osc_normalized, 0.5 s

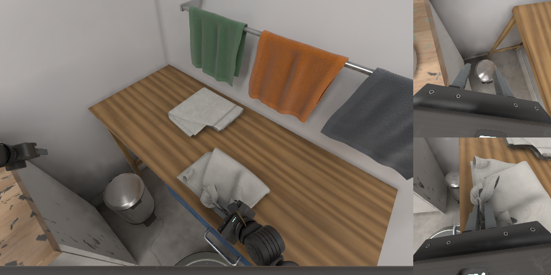R 332 -45 862, 63 47 -62, 73 -63 27, 12. L 484 606 959, 54 21 -82, 36 -93 0, 50. Base. Head 0 52. Camera 125 0 1518, 61 0 -79, 0 -100 0

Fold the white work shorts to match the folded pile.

[-0.005, 0.003, -0.014, 0.014, 0.004, 0.001, 0.28, 0.000, 0.000, 0.000, 0.000, 0.000, 0.000, 0.08, 0.000, 0.000, 0.000, 0.000, 0.000]
